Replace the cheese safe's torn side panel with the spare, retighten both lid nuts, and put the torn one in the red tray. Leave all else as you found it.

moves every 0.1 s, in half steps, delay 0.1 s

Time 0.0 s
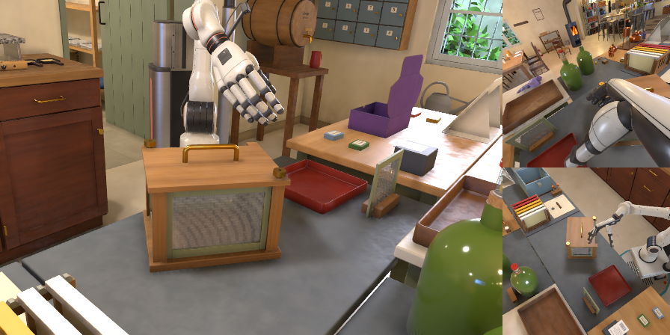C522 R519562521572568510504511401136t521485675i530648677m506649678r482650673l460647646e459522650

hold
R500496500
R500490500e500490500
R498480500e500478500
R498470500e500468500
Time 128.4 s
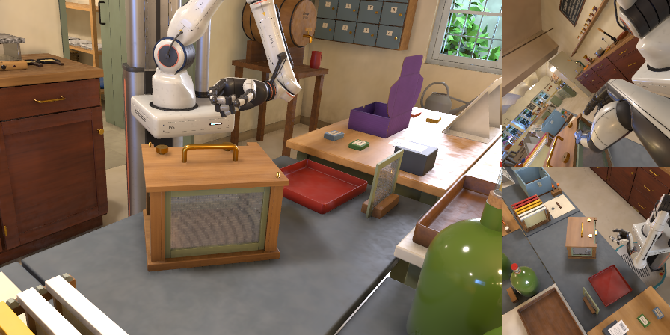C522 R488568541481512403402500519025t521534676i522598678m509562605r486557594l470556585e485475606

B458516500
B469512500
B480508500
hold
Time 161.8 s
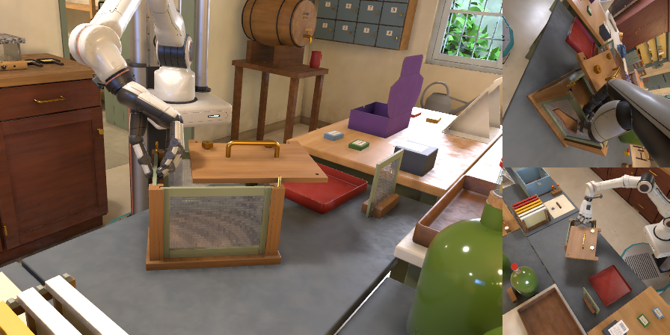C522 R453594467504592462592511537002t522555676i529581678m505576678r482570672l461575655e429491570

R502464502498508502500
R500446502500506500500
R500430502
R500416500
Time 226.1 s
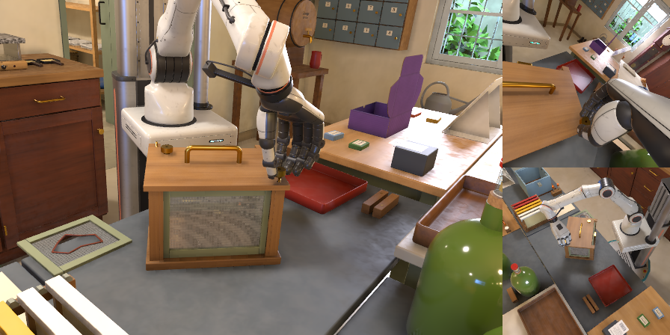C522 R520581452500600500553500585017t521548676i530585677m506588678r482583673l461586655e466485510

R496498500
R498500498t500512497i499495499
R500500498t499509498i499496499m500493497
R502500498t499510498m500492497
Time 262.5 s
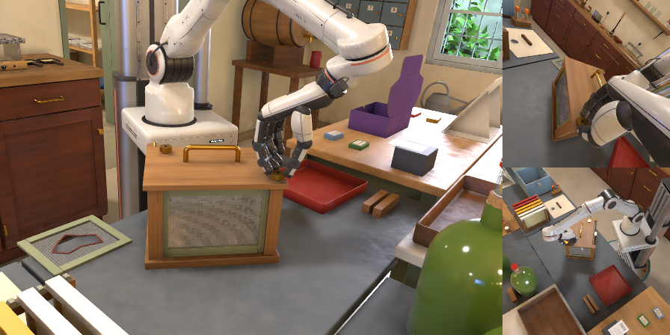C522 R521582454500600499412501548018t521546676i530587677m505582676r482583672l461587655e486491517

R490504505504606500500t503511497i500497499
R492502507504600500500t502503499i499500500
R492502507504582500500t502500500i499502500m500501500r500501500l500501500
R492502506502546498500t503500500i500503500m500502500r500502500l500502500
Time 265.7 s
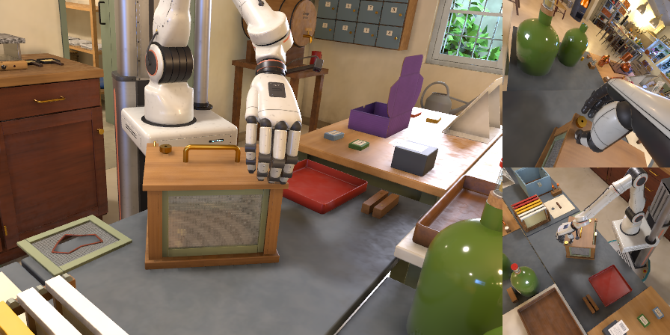C522 R521582454499600501519501402042t521534677i529598678m505598678r482599672l461601655e454463552

R498496500500466496500
R498496500500472498500
R498496500500474498500
R498498500500474498500
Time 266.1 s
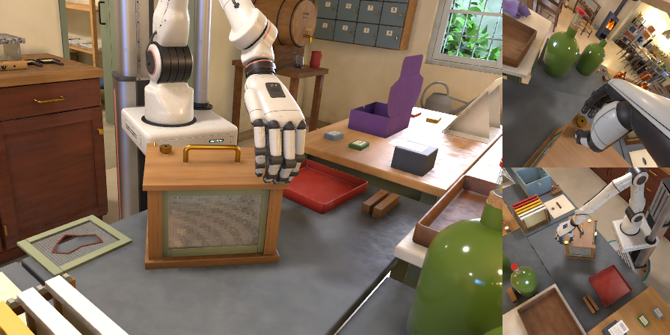C522 R521582454499600500545501411042t521534677i529598678m505598678r482599672l461601655e452463552

R498498500500474498500
R498498500500474498500
R498496500500474496500
R500496500500472496500
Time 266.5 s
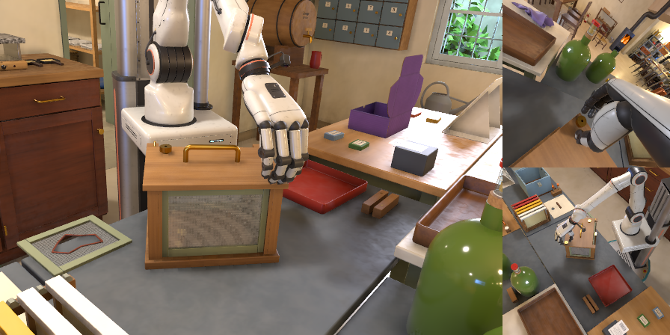C522 R521582454499600500562501421042t521534677i529598678m505598678r482599672l461601655e452463551

R500498500500468498500
R500498500500464498500
R498498500500458498500
R498496500500450498500
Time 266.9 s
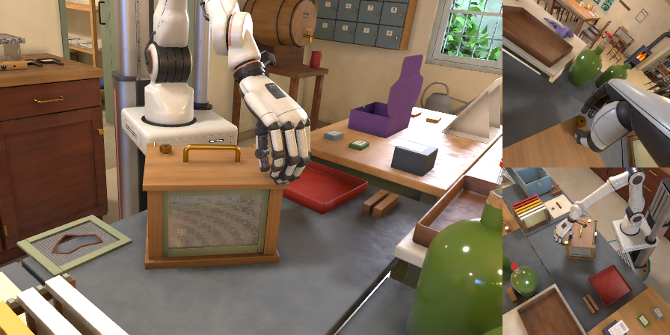C522 R521582454499600500579500438042t521534677i529598678m505598678r482599672l461601655e452464547

R498498500500440498500
R496498498502432498500
R496500498502422498500
R498500500502410498500t500501500m500499500r500499500l500499500
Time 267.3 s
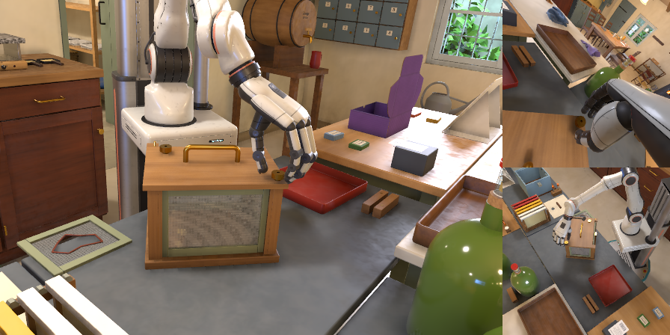C522 R521582453499600499598500479042t521534677i529598678m505598678r482599672l461601655e453466538

R498502500502404498500r500496500l500496500
R496502500504402500500t500506499i500497500m500498500r500494500l500495500
R496504500504398502500t500503500m500497500r500498500l500497500
R498504498502400502500t500508500i500492500m500492500r500495500l500495500
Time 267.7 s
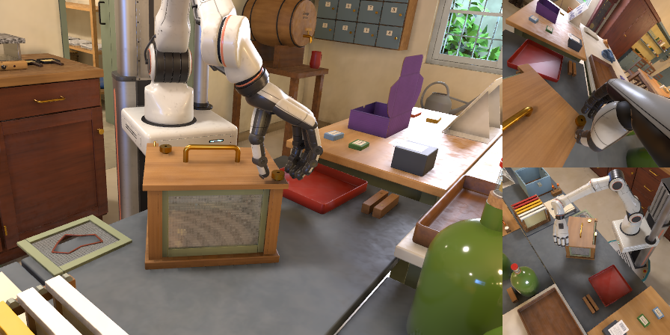C522 R520582453501600498587500548040t521536676i529597678m505597678r482595672l461598655e459476521

R498504500504432502500t500510500i500489500m500489500r500495500l500495500
R498502502504472504500t500502499i500499499m500500499r500496500l501497500
Rt501505498i500497498m500503499r500499500
R494502500t501509496i500494497m501502499
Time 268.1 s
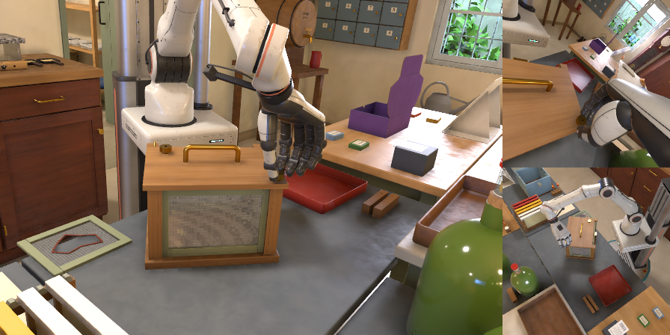C522 R521582453502600499552500585023t522546676i530592679m505588678r482590672l461593655e466485511

Rt501511496i500492498
Rt501510497i500491498m500496499r500499500l500498500
R496500500500504502500t501509498i500489498m500496499r500498500
R494500506500536502500t501509498
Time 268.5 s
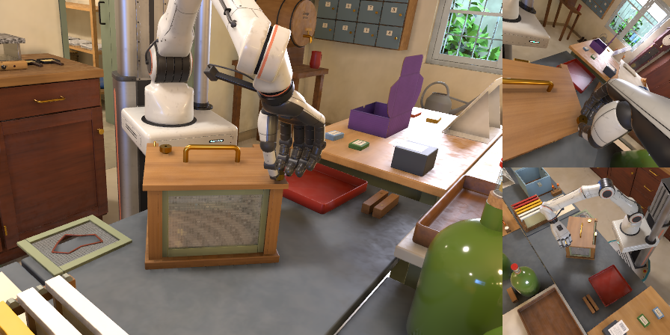C522 R520582453500600500553500585019t522551673i530593677m506590677r482590672l461593655e467486510

R491500513500576502500t501510498i499487497m500497500r500498500l500498500
R491500513500598500500t503512497i499487497r500498500l500497500
R493500510500604500500t505510498i499490498r500497500
R496502508500602500500t506505499i500493499m500499500l500498500
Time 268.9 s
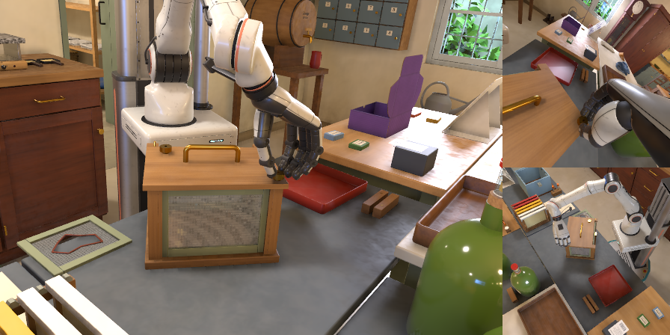C522 R520582454499600500586501551016t518551674i530590678m506587677r482587672l461590655e460477519

R498502508498602500500t505500501i499495499m500499500
R498502508498594500500t505497501i499496499m500501500
R496502508498582500500
R496502506496568500500t502500500i500497499
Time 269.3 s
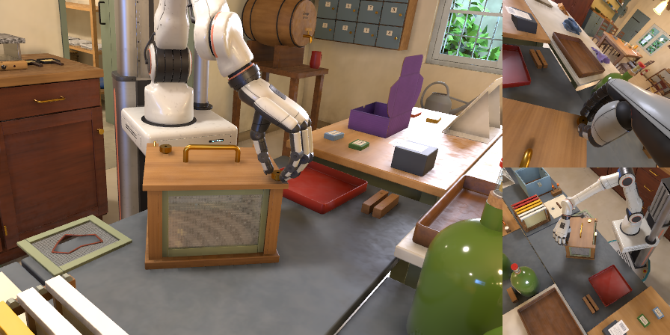C522 R520582455499600502598501479018t522549675i530590678m506587677r482585672l461588655e453467538

R496502506496558502500t500502499
R496502504498548502500t498503499i500496499
R496502504498540502500t498503499i500495499m500499500
R496502504498536502500t499503499i499494498m500498500
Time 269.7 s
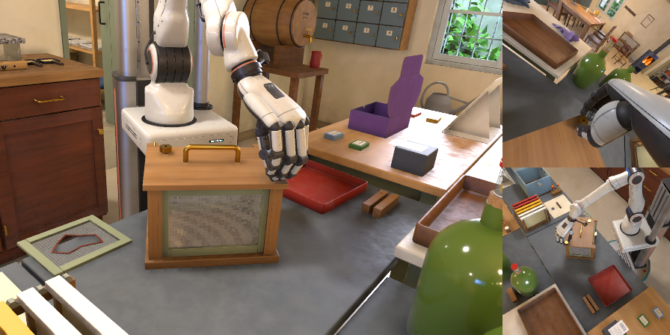C522 R520582455500600501578500438019t523549675i530591678m506589677r482585672l461588655e451463548

R494504504498532502500t500504499i499493498
R494504502500526502500t501505499m500497499
R494504502500524502500t500505499i499492498
R494504502500524502500t500506498i499491498
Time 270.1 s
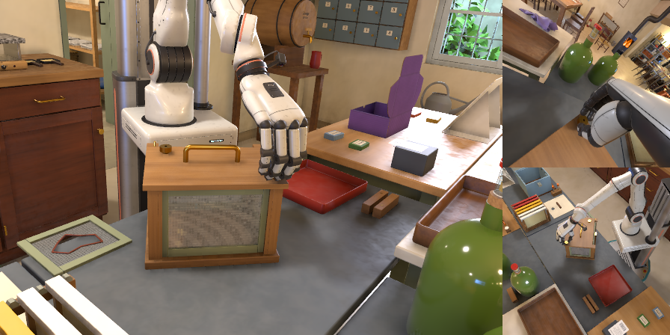C522 R521582455501600501561500421018t523550675i530591678m505588677r482585672l461588655e451463552

R494504504500524504500t499507498
R494504504500526504500t500508497i499490497m500498499
R494504504500526502500t500508497m500497499
R492504502500530502500t500509497i499489497
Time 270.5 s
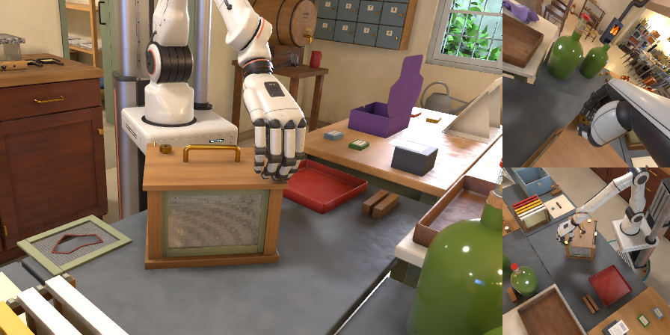C522 R521582455501600500545500411017t524551674i530591678m505588677r482585672l461588655e451463553

R492504502500536502500t500510497i499489497
R492504502500544504500t500511497i499488497
R492504502500558504500t500513496i499487496m501497499r500499500l500499500
R492506502500570504500t499513496i499486496m501497499
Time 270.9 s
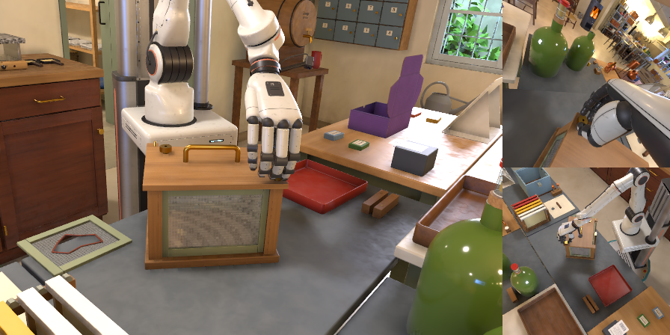C522 R521582455501600500521500402016t524551674i530591678m505586676r482585672l461588655e453463553

R492506502500582504500
R492506504502592504500t498512497i499487497
R492508504502600504500t498507498i499491497m500500501
R492508504502602504500t498501499i499493498m500502501
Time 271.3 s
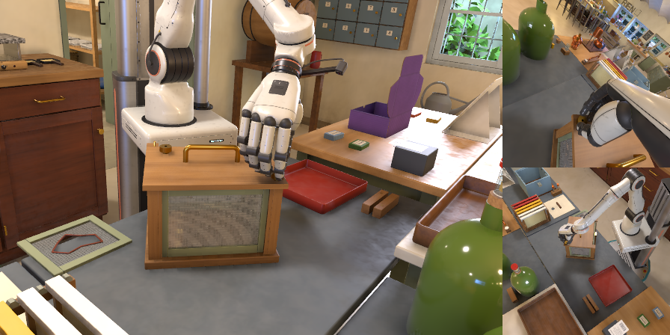C522 R522581455502600499462500408014t525552675i531589678m506584676r482584672l461587655e463466547

R492510504504604504500t497498500i499497499
R492510506504604504500
R494508506504604504500t498503500i499499500
R496508504504604504500t500504499
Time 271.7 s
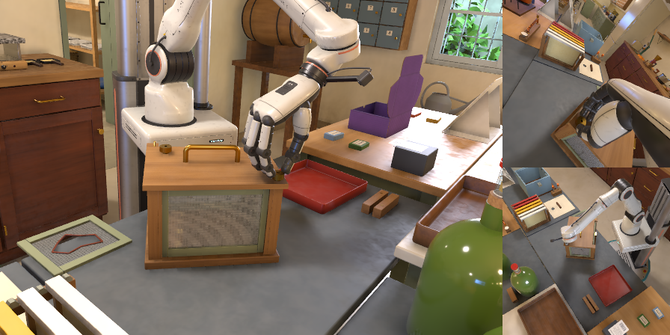C522 R521581454501600499408501461019t523546675i530588677m506586677r482584672l461587655e478475535

R496508502504604502500t502505499
R494508498504604502500
R492508498504604502500t505504500
R490508497502600500500t503503500i500499500
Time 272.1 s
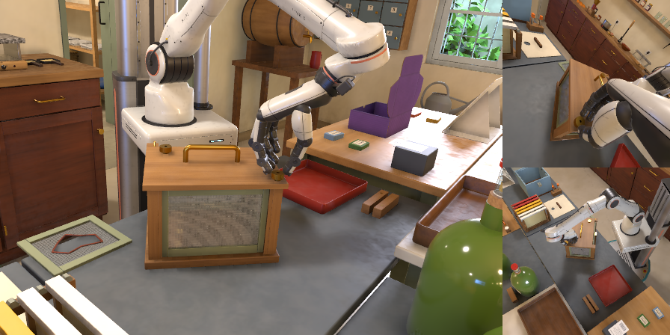C522 R521581455500600499407501537019t518547675i530587677m506586677r482584672l461587655e486488519

R488506497502570500500
R488506499502528500500
R492506502
hold
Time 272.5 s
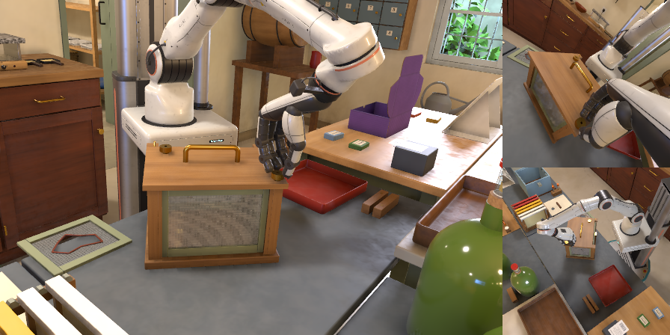C522 R521582455501600499437501577020t515545676i530586677m506586677r482584672l461587655e484494512

hold
hold
R492506502502502502500
hold
hold
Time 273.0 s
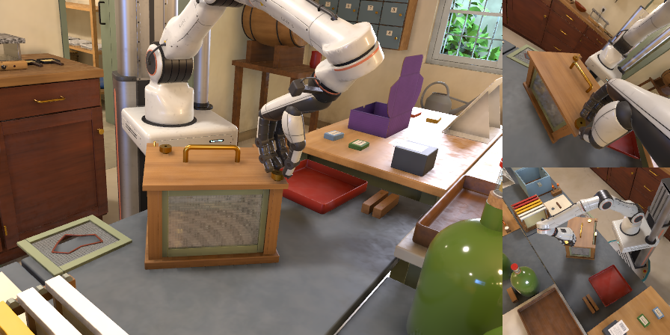C522 R521582455501600500437501578020t515545676i530586677m506586677r482584672l461587655e484494512

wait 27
R496502502
R500500502
R498500502500500502500t506501500i500503500m500503501r500503500l500504500
Rt504494501i500508501m499508501r500510500l499510500
Rt503490501i500511501m500511501r500513500l500512500
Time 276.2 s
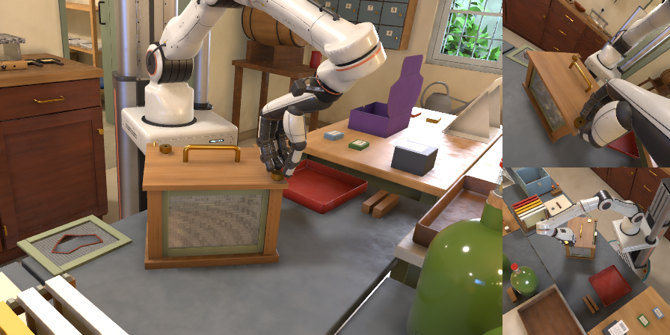C522 R521581455501600500437500578020t518546676i530587677m506587677r482585672l461588655e484494511

Rt503490500r500511500l500511500
Rt502493500i500504500m500504500
Rt501497500
Rt500500501
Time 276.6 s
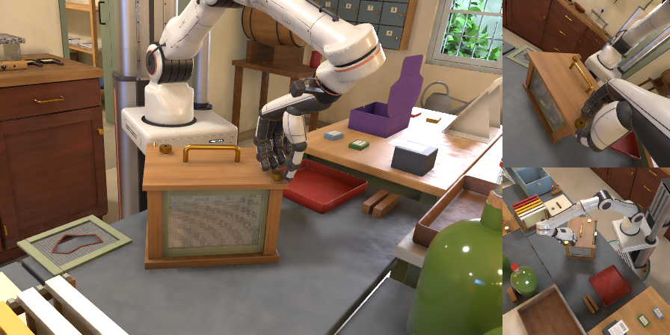C522 R521582455500600500437500578042t522535676i530598678m506598678r482598672l461601655e484494511

R498498500500494500500t499501500
R496500494500460500500
R495504490500424498500
R498502494498406498500
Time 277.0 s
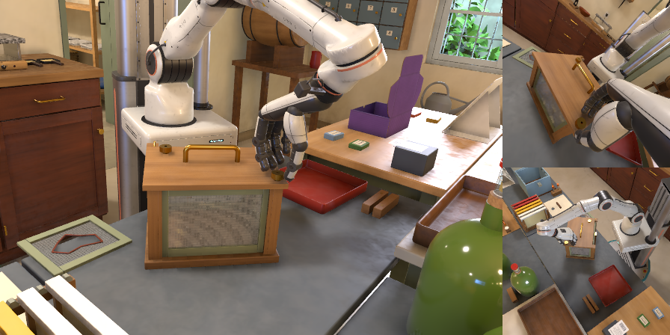C522 R520582454500600500428500569042t521535677i530598678m506598678r482599672l461602655e485494512

R498498500498404500500
R500494504498404500500
R498496504498406500500
R498496504498404500500
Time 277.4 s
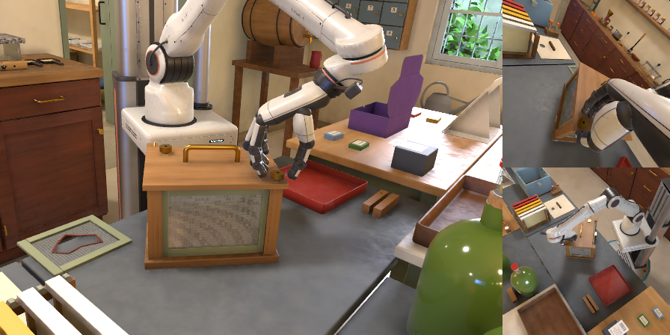C522 R521582453501600501400501504042t521535677i530598678m506598678r482599672l461602655e484484524

R498496504498404500500
R498496504496406500500
R496498504496406498500
R496498504498404498500
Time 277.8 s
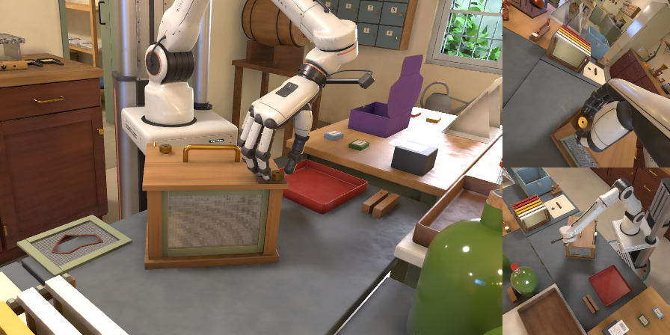C522 R521582453500600501422500437042t521535677i530598678m506598678r482599672l461602655e474472538

R496498504498414498500
R498498504498448498500
R498498504498482498500
R498498502498498498500
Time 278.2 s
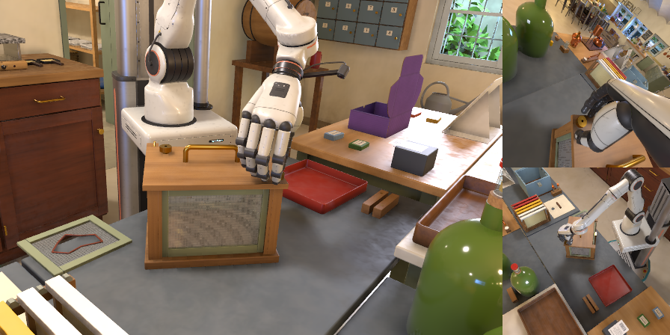C522 R521582454499600501472500404042t521535677i530598678m506598678r482599672l461602655e462465547

hold
hold
R504500500
R508500498t500503500i500496500m500497500r500498500l500497500
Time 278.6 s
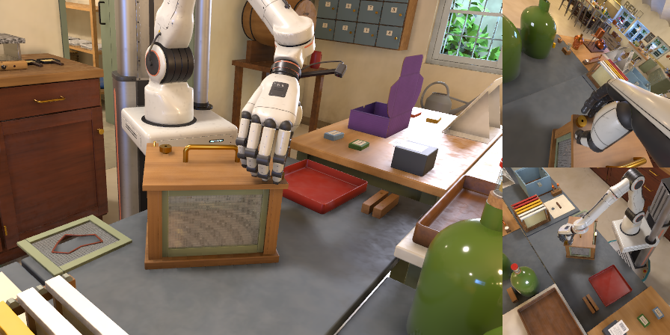C522 R521582454500600500473500404042t521535677i530598678m506598678r482599672l461602655e461465548

R506498498t500508500i500491500m500491500r500492500l500492500
R500498500t500512500i500487500m500488500r500489500l500488500
Rt500511500i500492500m500489500r500488500l500488500
Rt500503500i500493500m500494500r500495500l500495500
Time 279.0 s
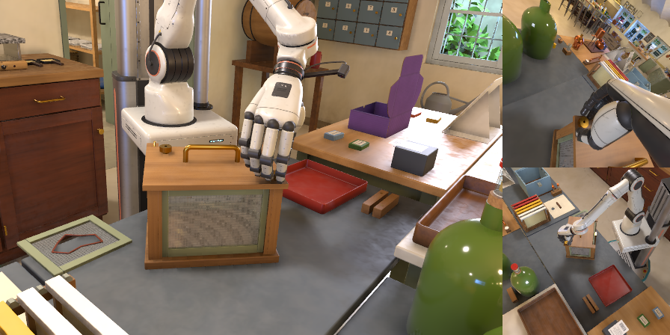C522 R522582454500600500472500404026t521542677i530589678m506590678r482591673l461594655e462465547

Rt501502499i500496499m500500499r500494500l500494500
Rt501511496i500491497m500498498
Rt502520493i499488495m500496497r500496500
Rt502521493i499487495
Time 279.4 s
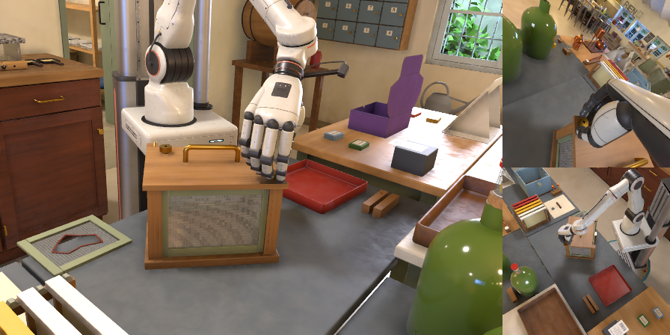C522 R522582454500600500472500404020t521545676i530586679m506586678r482583673l461585655e462465547

Rt502521494i499486496m501495499r500498500l500499500
Rt501520494i499486496m501495499
hold
hold
R498498500500540500500
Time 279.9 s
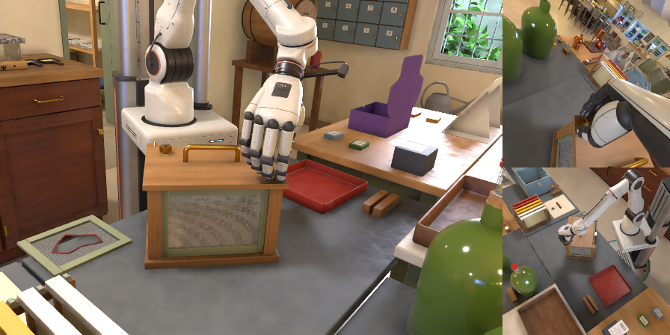C522 R522582454500600500472500404018t522547676i530586679m506585678r482580673l461583655e462465547

R496498500500580500500
R498500500502594502500
R496500502502590502500
R498500502502556502500
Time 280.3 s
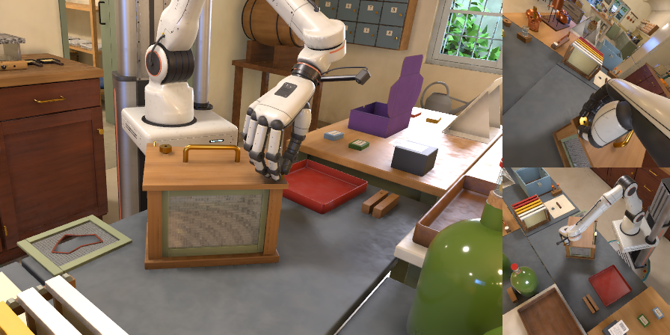C522 R522582453501600499425500433018t519547676i530586678m506586678r482580673l461583655e472470541

Rt505520494m500494497
R496500504
hold
R496500504502504500500t507519494
